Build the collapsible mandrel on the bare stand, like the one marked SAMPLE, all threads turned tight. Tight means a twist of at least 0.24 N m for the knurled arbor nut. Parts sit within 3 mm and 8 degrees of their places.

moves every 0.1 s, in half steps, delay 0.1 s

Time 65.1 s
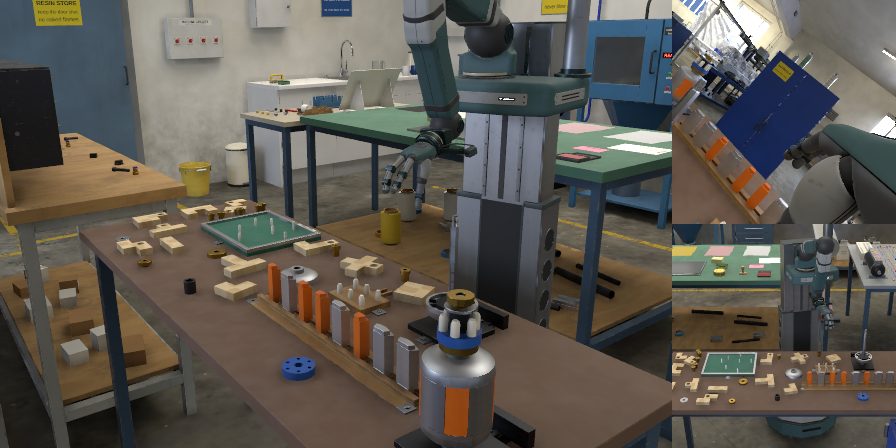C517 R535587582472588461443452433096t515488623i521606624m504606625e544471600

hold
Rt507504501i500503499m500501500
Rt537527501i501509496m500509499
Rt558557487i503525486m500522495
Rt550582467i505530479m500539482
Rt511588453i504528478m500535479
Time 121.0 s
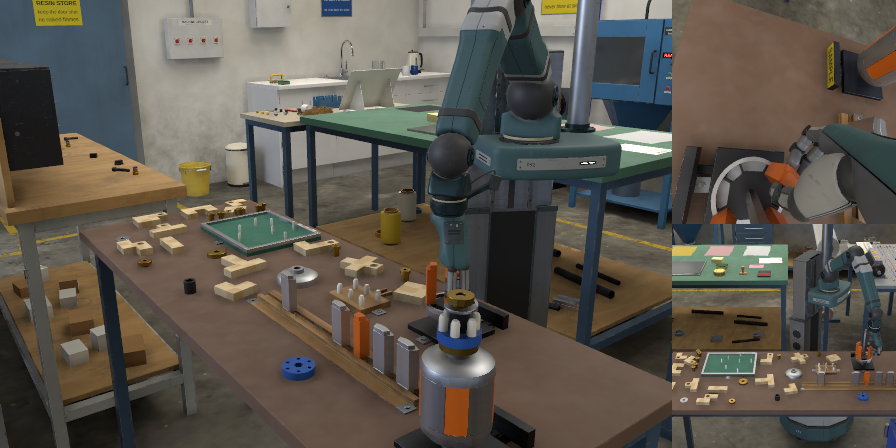C517 R552611527502580560498560420012t517551620i524577599m504578604e578487571

hold
hold
Rt497480506i500499500m500499500
Rt496470507
Rt496468506
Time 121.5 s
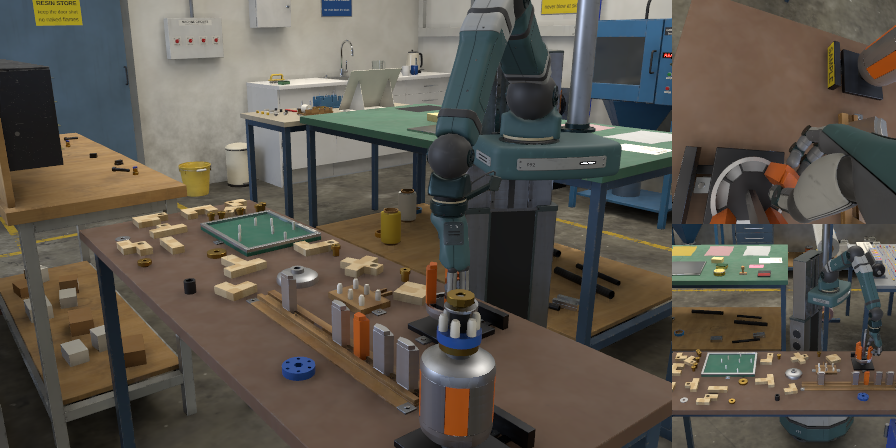C517 R552611527502580560498560420018t516543623i524576599m504578604e578487571

Rt498489502i500501500m500501500
Rt501496501
Rt503503500
Rt505509498
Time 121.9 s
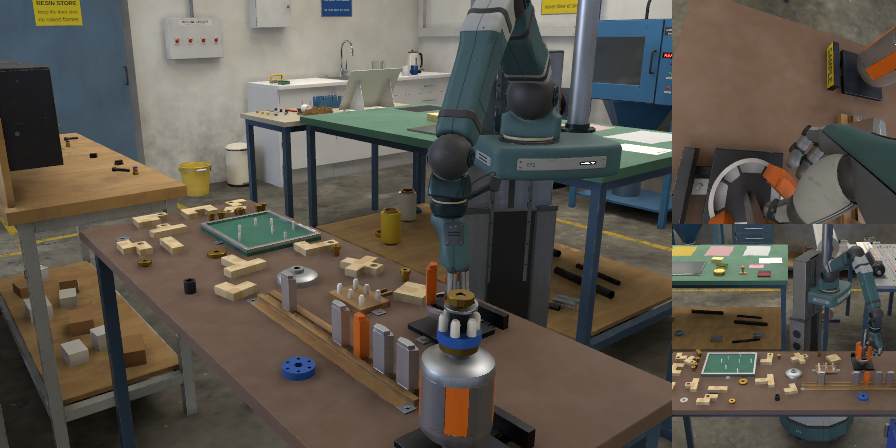C517 R551611526502580560498560420028t513534626i524576599m504578604e578487571

Rt506511497
Rt505510497
Rt500501500
Rt497496501
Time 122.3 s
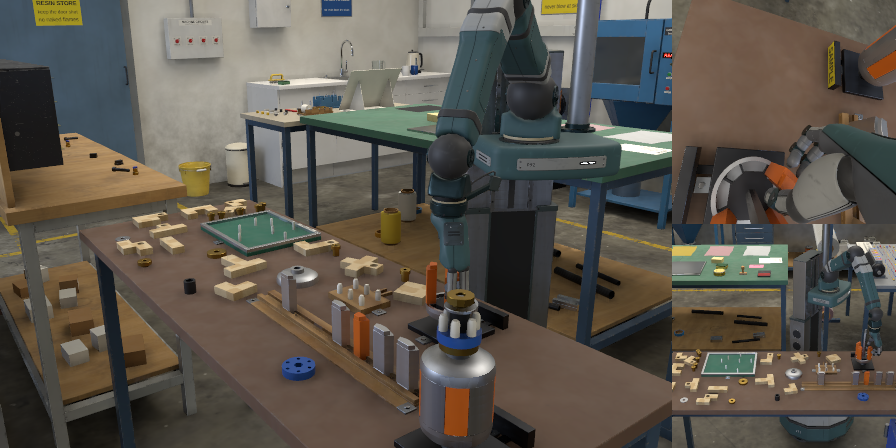C517 R552611527502580560498560420017t519545623i524576599m504578604e578487571

Rt496494502
R500498500
R500490500
R498476499
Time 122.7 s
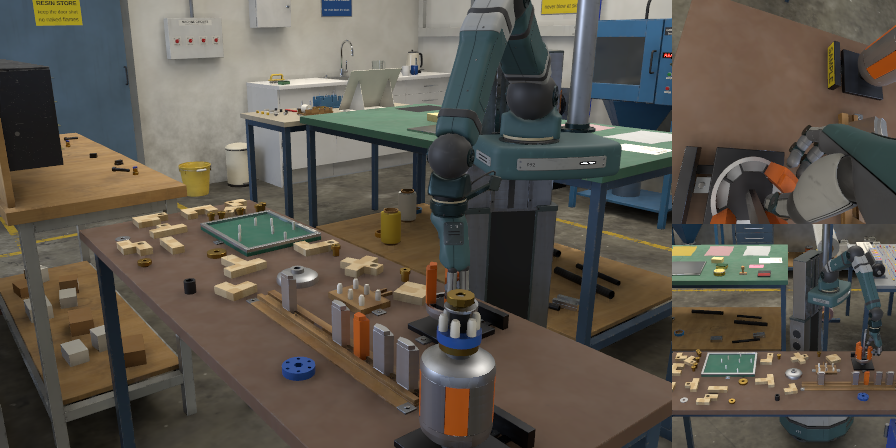C517 R552611527502580560498560420023t515539625i524576599m504578604e578487571

R498460499
R494450498500496500500
R477460494500484500500
R460478491500470500500
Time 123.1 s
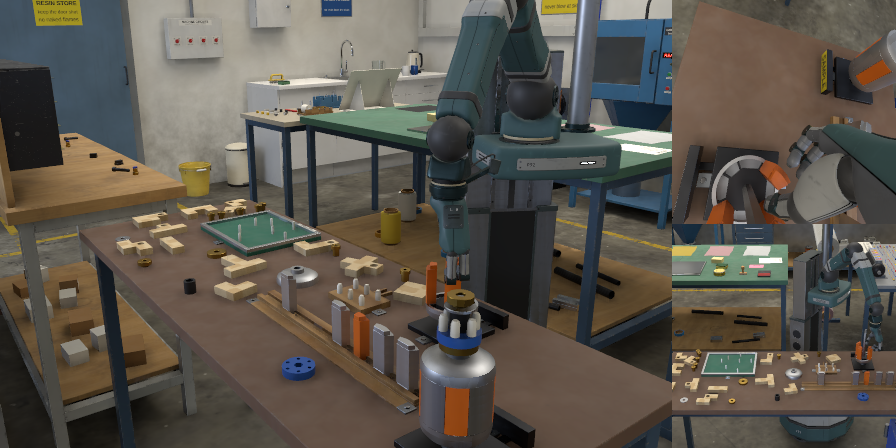C517 R550602526500580560500560420023t515539625i524576599m504578604e580483574

R449494488501452498500
R446500486500438500500
R449504486500430500500
R452504485500430500500
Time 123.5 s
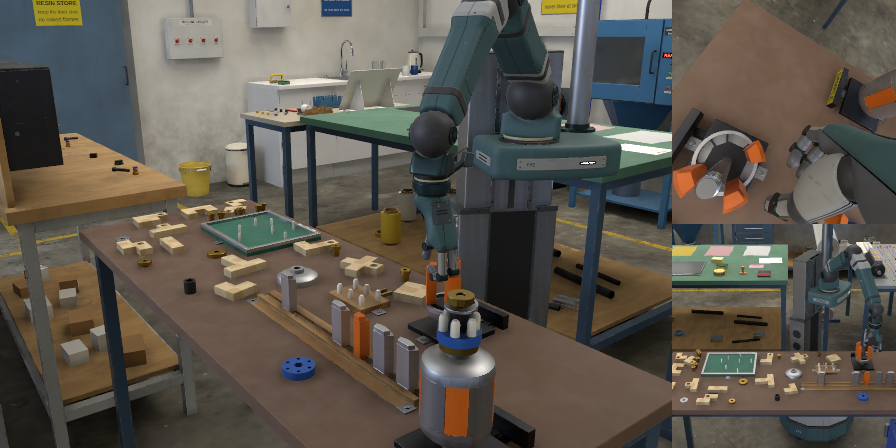C517 R539601524478580556529560426023t515539625i524576599m504578604e577486573

R456506483500430500500
R457506481500430500500
R458506480500428500500
R460506481500428500500
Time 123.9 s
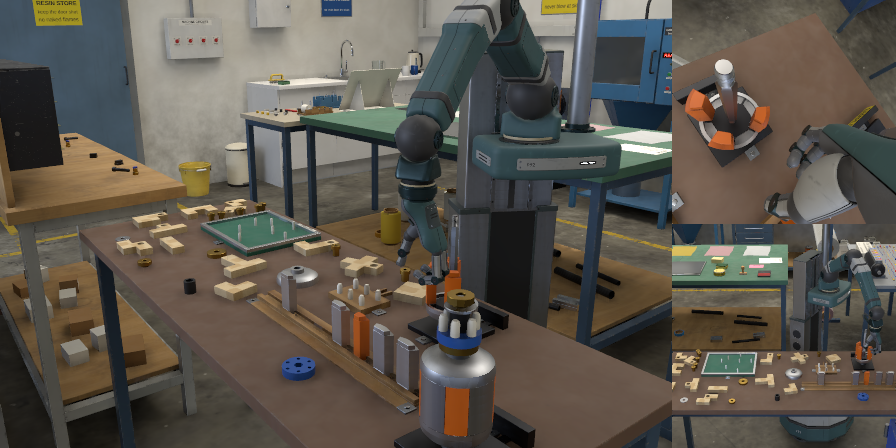C517 R528602519453580538562560450023t515539625i524576599m504578604e573491571

R461508479500430500500
R462508478499430502500
R466508476499430502500
R467510477500428500500
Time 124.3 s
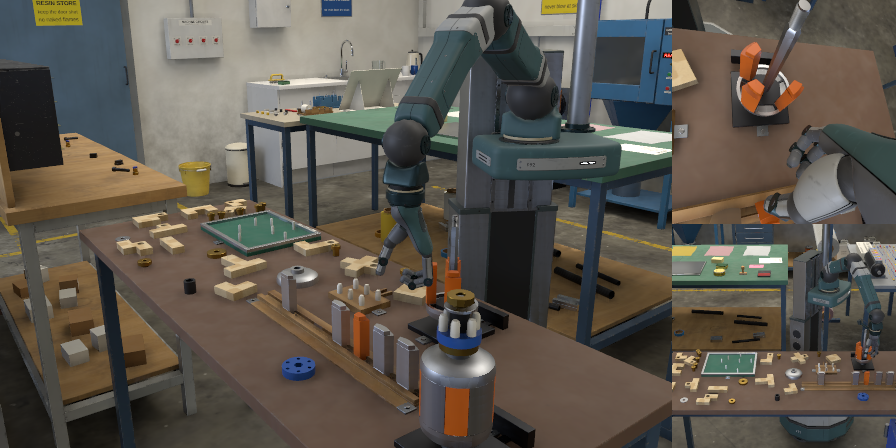C517 R519603513440580509579560488023t515539625i524576599m504578604e570495569

R469510478500428500500
R472510477500430500500
R472512477500432500500
R470516476500434500500
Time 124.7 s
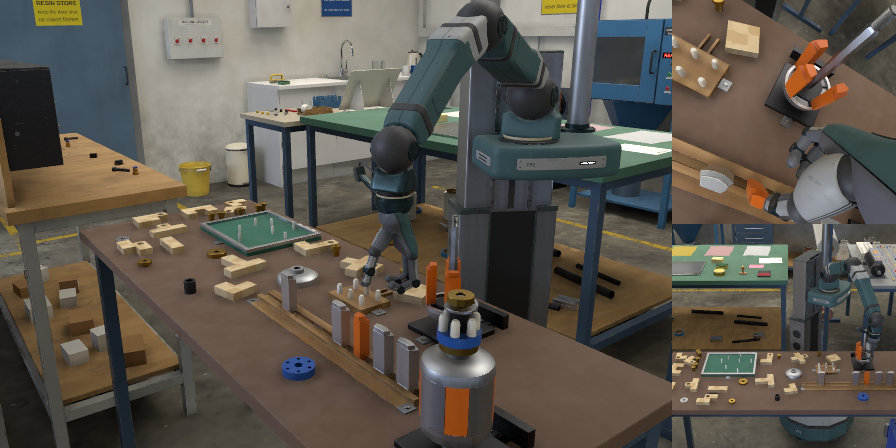C517 R513606507444580478575560529023t515539625i524576599m504578604e568500568

R471520479499446502500
R473524486499462502500
R481524492499480502500
R488524496500492500500
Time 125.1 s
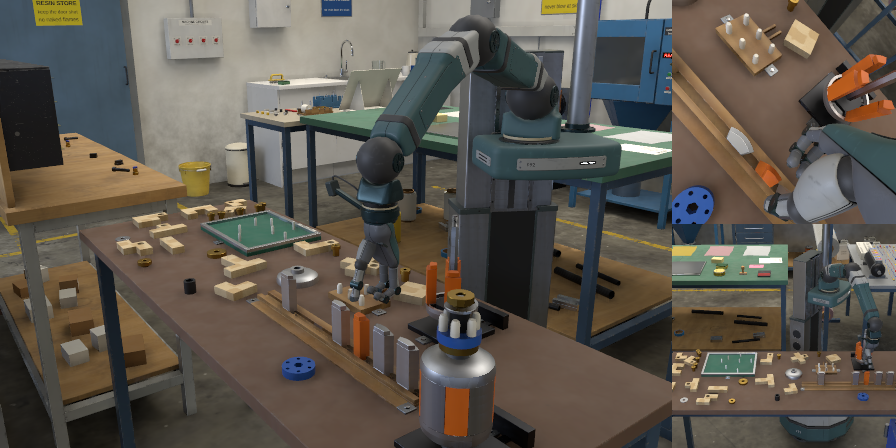C517 R507610503455580460560560553023t515539625i524576599m504578604e564507567

R496520499
R498512499
R502506501
hold
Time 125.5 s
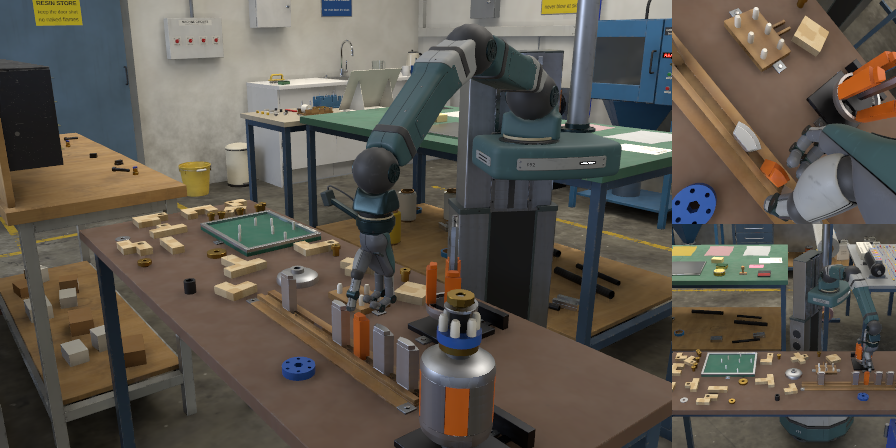C517 R506614503456580459559560554023t515539625i524576599m504578604e563511566

R500500500
hold
R500502500
R500514500
R500528500
R501534498
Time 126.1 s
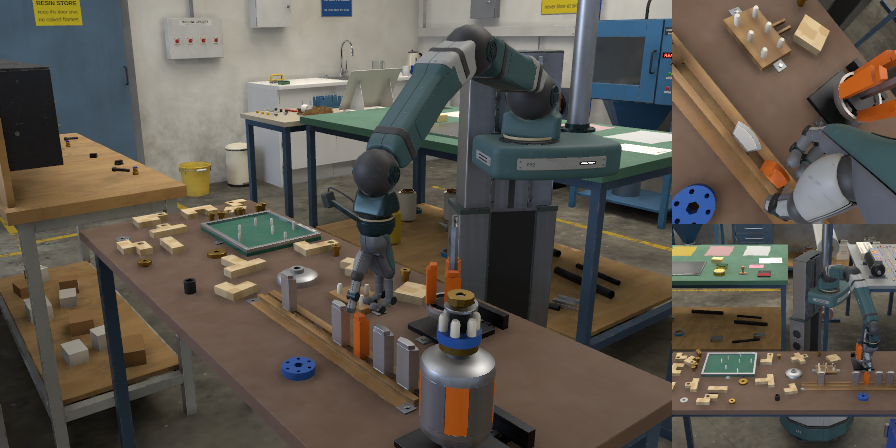C517 R506615503456580459559560554023t515539625i524576599m504578604e563512566

R501530498
R498522499
R497516500
R498510499
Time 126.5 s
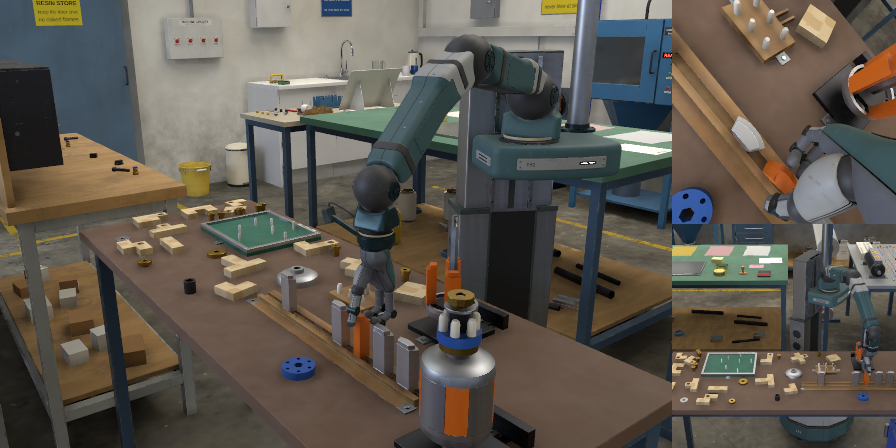C517 R506622502456580459559560554023t515539625i524576599m504578604e562516565

R497504498
R498502499
hold
hold
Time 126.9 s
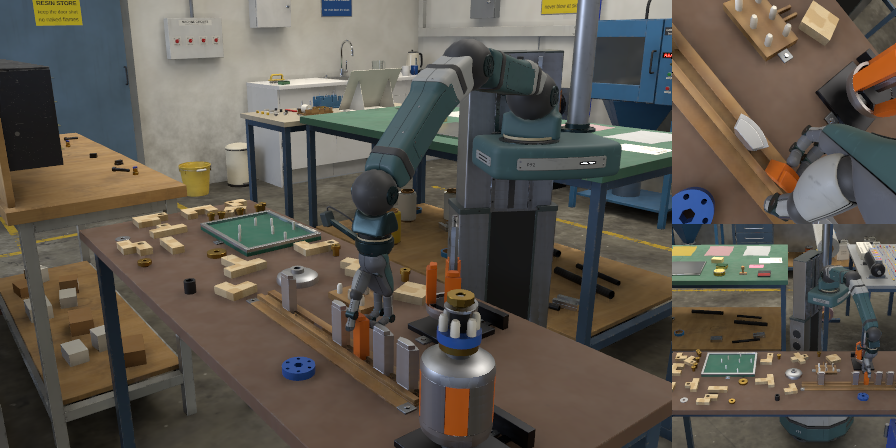C517 R506623502456580459559560554023t515539625i524577599m504578604e562518564

hold
Rt503514494
hold
Rt502511495
Rt501505498
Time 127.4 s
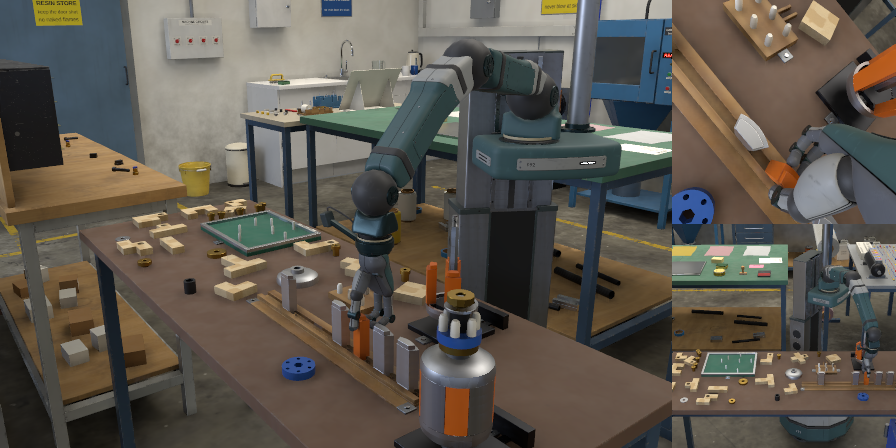C517 R506623502456580459559560554013t517549621i524577599m504579604e562518564

Rt501507497
Rt501510495
Rt501510494
Rt501510494
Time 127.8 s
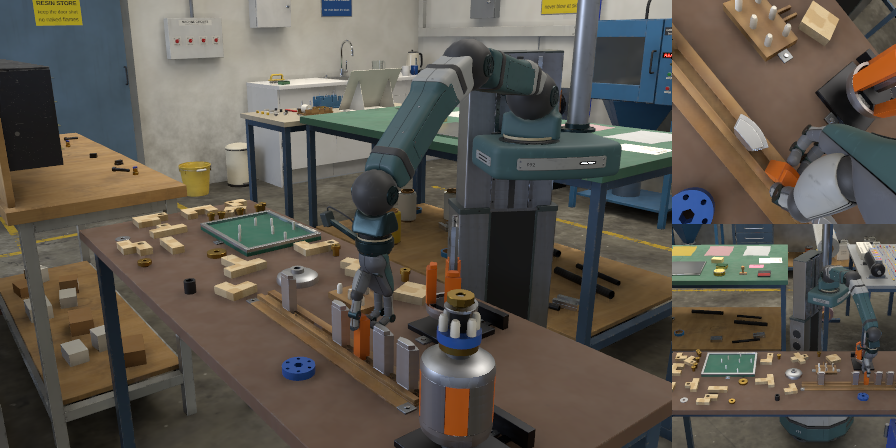C517 R506623502456580459559560554012t518551620i524578599m504579604e562518564

Rt501511494
Rt502512493
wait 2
R500488500
R500474500
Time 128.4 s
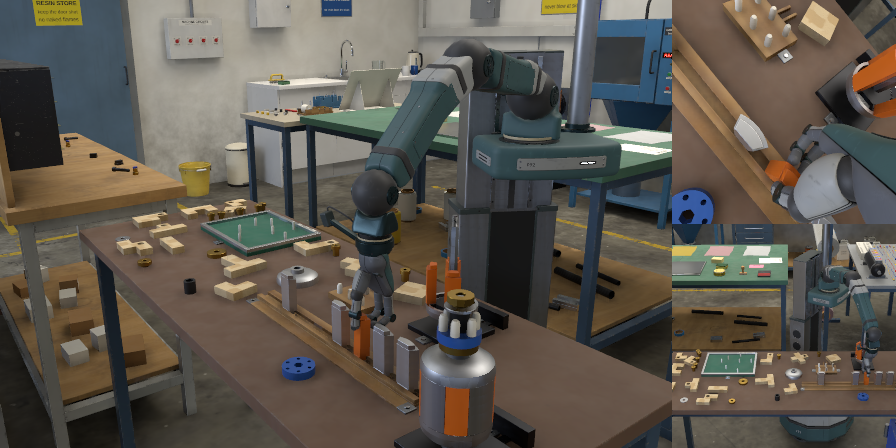C517 R506623502456580460559560554012t518552619i524578598m504580604e562518564

R500448500
R501428498500502500500
R506410499500508500500
R513398499500514500500
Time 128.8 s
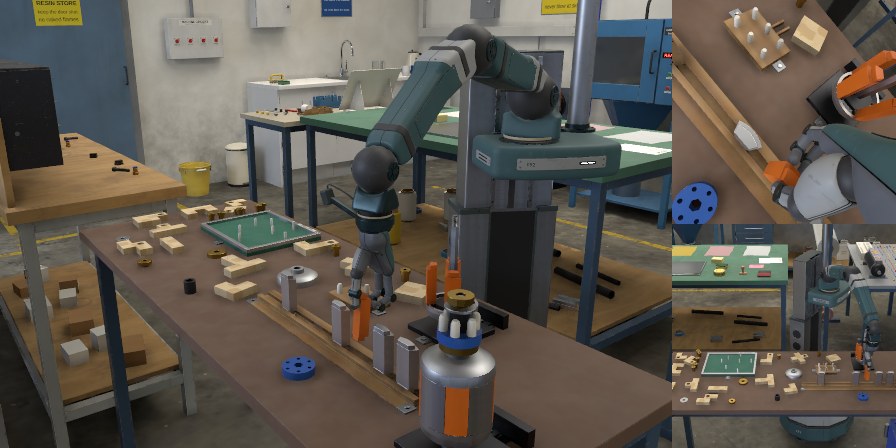C517 R506611502455580460560560553012t518552619i524579599m504580604e563511566

R526396501500520500500
R540404499500526500500
R563422498500528500500
R583442498501526498500
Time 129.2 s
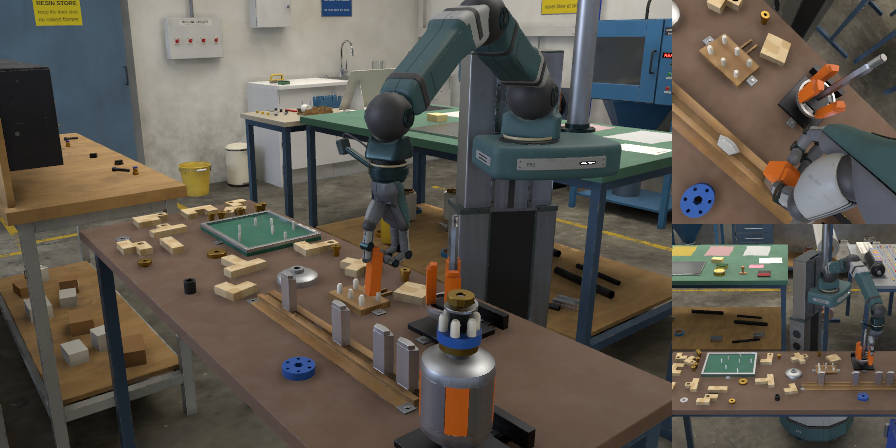C517 R513590502449580467567561543012t518552619i524579599m504580604e569497570

R595468501501524498500
R601488506500524500500
R603498517500524500500
R601498530501524498500
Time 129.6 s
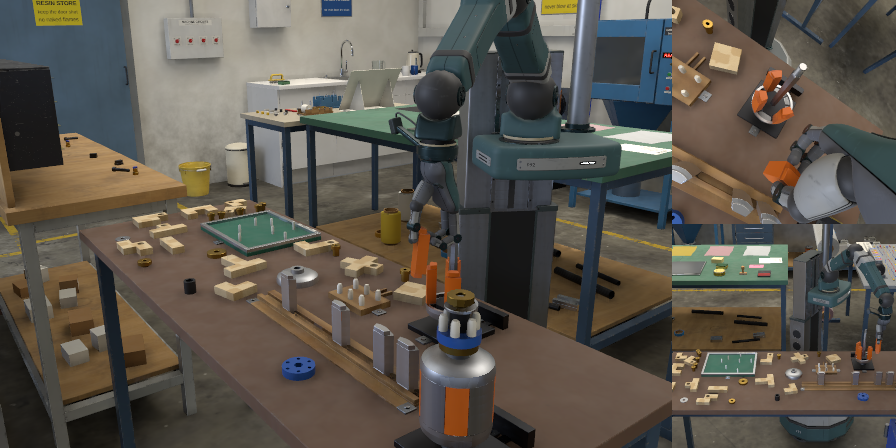C517 R533584503444579477574561529012t518552619i524579599m504580604e580485572

R595498546501526498500
R588498556501528498500
R580502567501528498500
R574508572500528500500
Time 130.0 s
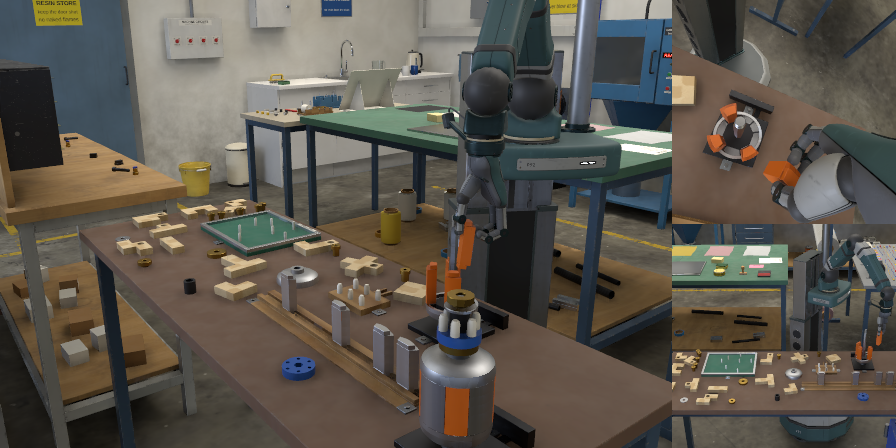C517 R553583514441580488578560514012t518552619i524579599m504580604e590475578

R564524568500522500500
R554540556501514498500
R537562538503508500500
R521578522
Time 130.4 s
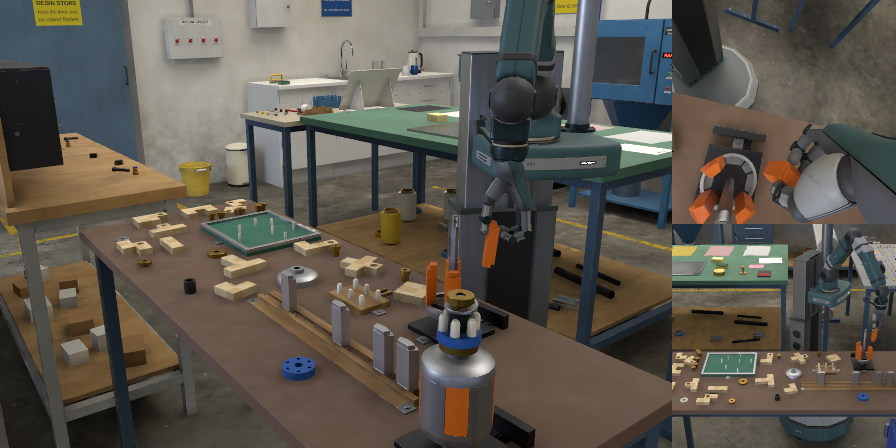C517 R566590527440580497580560503012t518552619i524579599m504580604e596469584

R505576511500502500500
R494560505500502500500
R488538503500504500500
R484520501500504500500
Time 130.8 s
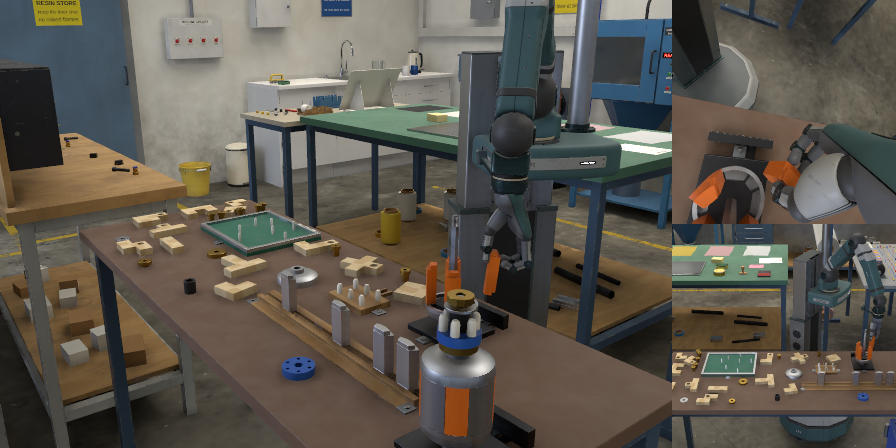C517 R567604530440580499580560502012t518552619i524579599m504580604e594474577

R486510502500504500500
R489504502
hold
hold
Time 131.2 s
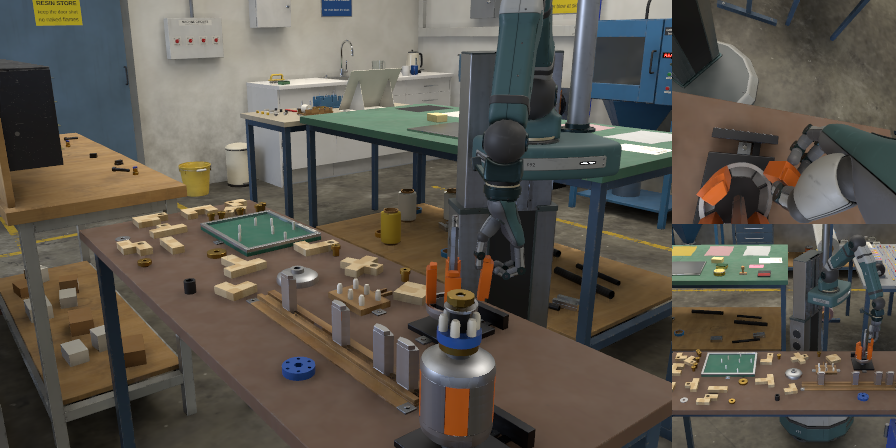C517 R564606530440580500580560500012t518552619i524579599m504580604e592476576

R500500500
hold
R497500500500502500500
R493502503500506500500
R489502502500510500500
R487504501500508500500
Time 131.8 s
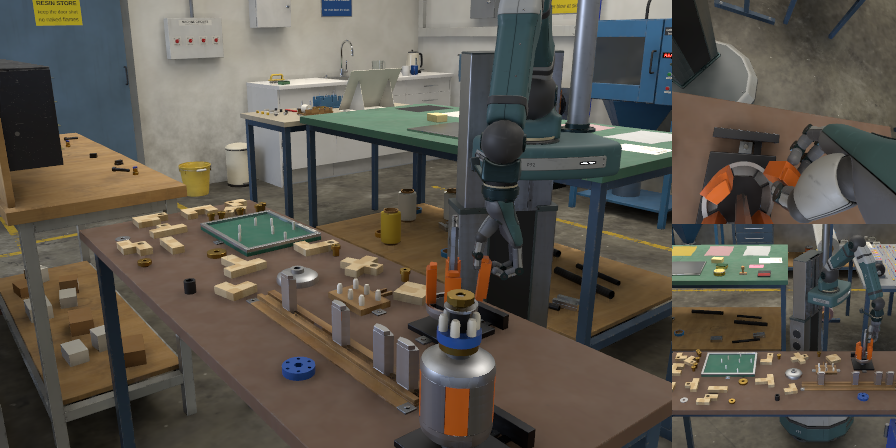C517 R563607531440580502580560497012t518552619i524579599m504580604e591476575

R489504502500504500500
R490504503500502500500
R492504501500502500500
R493504500500502500500
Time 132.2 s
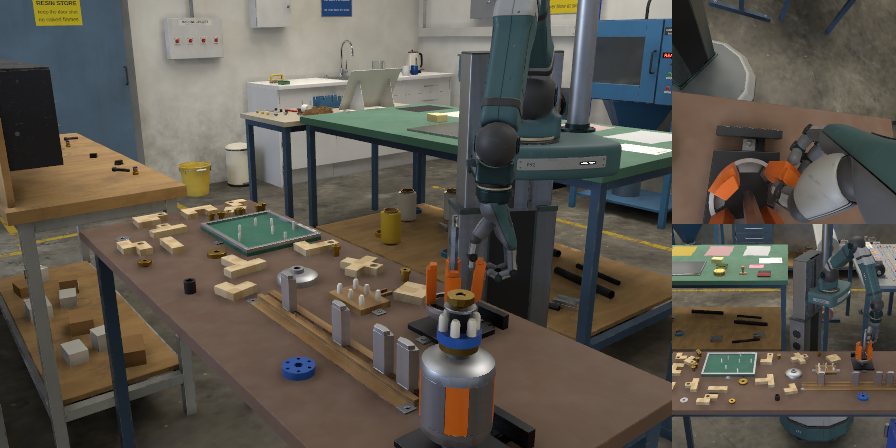C517 R561608531440580504580560495012t518552619i524579599m504580604e590477575

R494502501500502500500
R497502500
R500502500
R500504500
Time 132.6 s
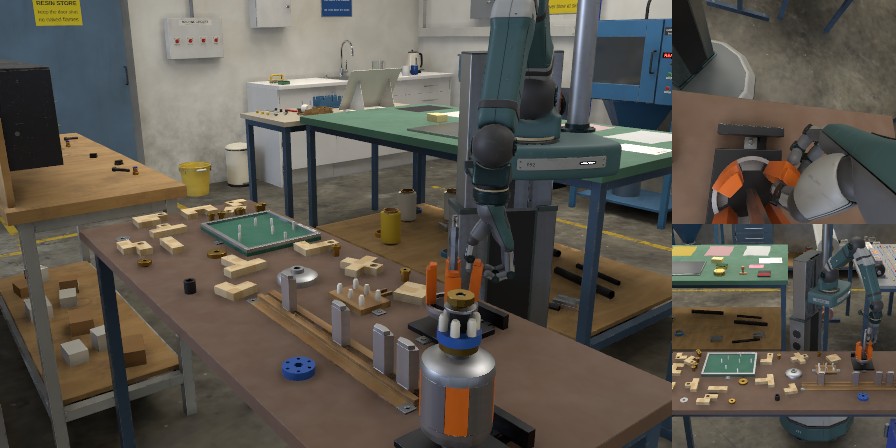C517 R560608531440580505580560494012t518552619i524579599m504580604e589478575

hold
R502502501
R503502500
R503504500
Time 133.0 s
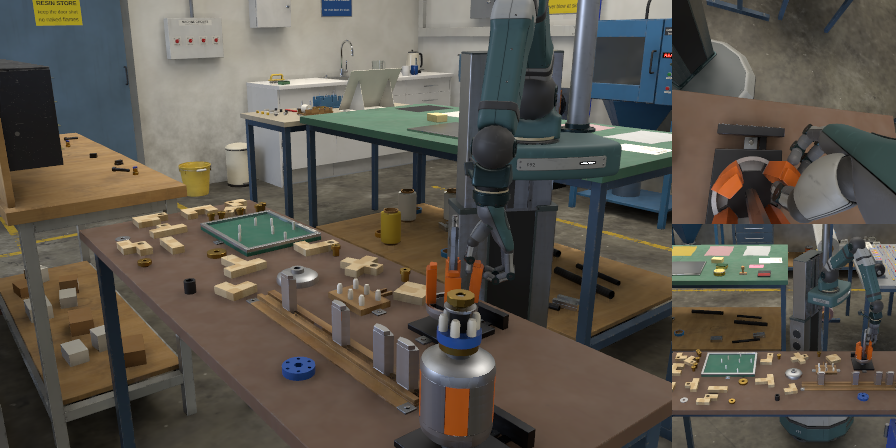C517 R560609531440580505580560494012t518552619i524579599m504580604e589478574

hold
R500502500
hold
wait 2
R497502500
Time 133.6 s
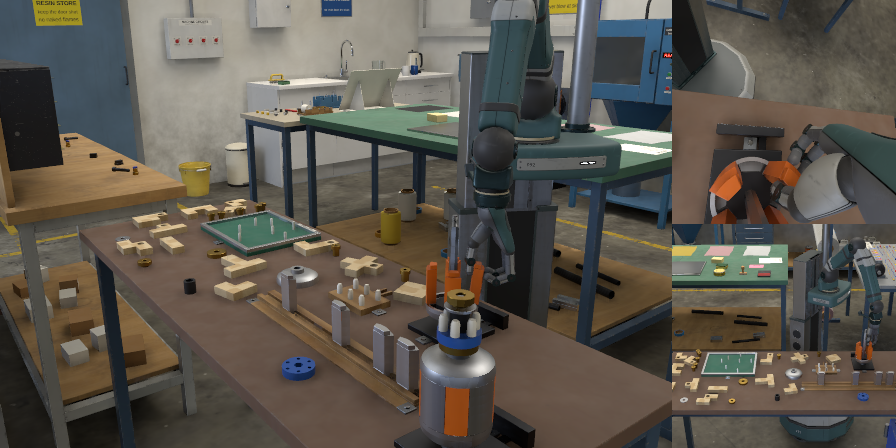C517 R560610531440580504580560494012t518552619i524579599m504580604e589479574

R497506500
R497508500
R497506500
hold
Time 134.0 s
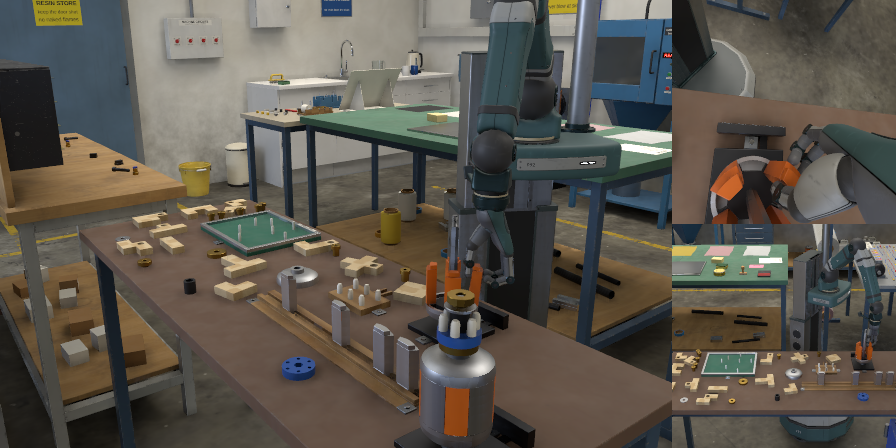C517 R559611531440580505580560494012t518552619i524579598m504580604e588479573

hold
hold
Rt497480507i500500501m500499500
Rt496470508i500500501
Rt496468507i500501500
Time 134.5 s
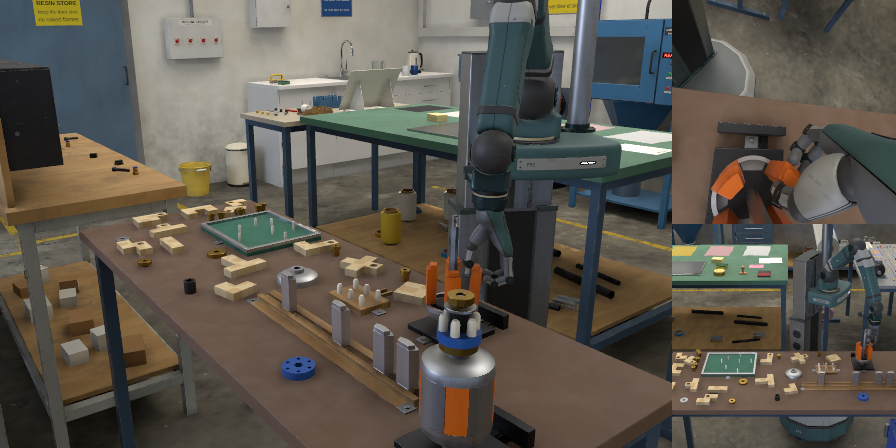C517 R559611531440580505580560494013t517550620i524578599m504580604e588479573

Rt498487503i500500499m500501500
Rt498491502
Rt499497501
Rt499500500
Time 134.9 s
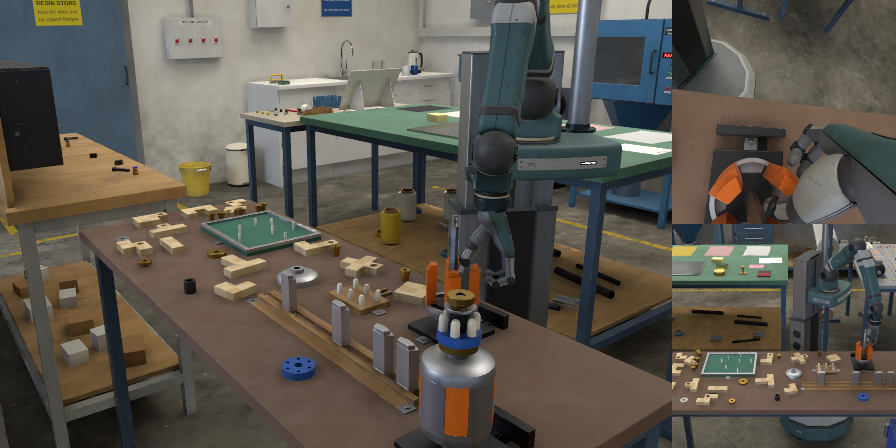C517 R560611531440580505580560494027t515536625i524578598m504580604e588479573

Rt499503498
Rt499503498
Rt499503498
Rt500501500
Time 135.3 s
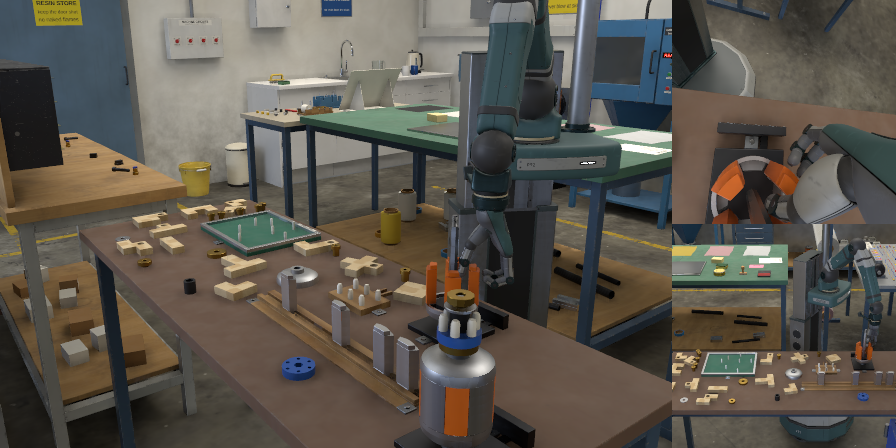C517 R559611531440580505580560494024t515540623i524578598m504580604e588479573

Rt500499501
hold
hold
R500488500t501499501
R501474498
